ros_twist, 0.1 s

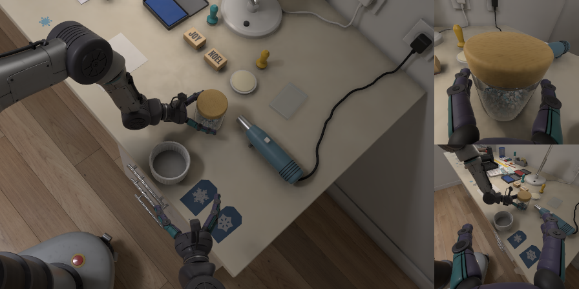R 382 124 233, -15 89 -43, 98 21 8, 83, tips 0 -50 96, 8 49 97, -8 49 97. L 420 394 43, 94 22 -26, 22 -97 0, 83, tips 0 50 96, 8 -49 97, -8 -49 97. Camera 355 -37 902, 10 38 -92, 99 5 12

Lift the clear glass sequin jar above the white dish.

right_twist: {linear: {x: 0.006, y: 0.002, z: -0.005}, angular: {x: 0.00, y: 0.00, z: 0.00}}
right_gripper: {position: 0.083}
right_thumb: {thumb_x: 0.000, thumb_y: 0.000, thumb_z: 0.000}
right_index: {index_x: 0.000, index_y: 0.000, index_z: 0.000}
right_middle: {middle_x: 0.000, middle_y: 0.000, middle_z: 0.000}
left_twist: {linear: {x: 0.007, y: -0.007, z: -0.008}, angular: {x: 0.00, y: 0.00, z: 0.00}}
left_gripper: {position: 0.083}
left_thumb: {thumb_x: 0.000, thumb_y: 0.000, thumb_z: 0.000}
left_index: {index_x: 0.000, index_y: 0.000, index_z: 0.000}
left_middle: {middle_x: 0.000, middle_y: 0.000, middle_z: 0.000}
